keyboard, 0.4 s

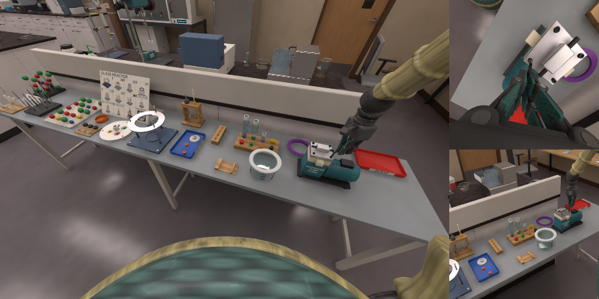R 502 487 470, 8 100 0, -6 1 100, 4. Base. Head 0 46. Camera 694, 0 72 70, 100 0 0

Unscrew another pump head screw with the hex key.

> a16 w26 q47 x4
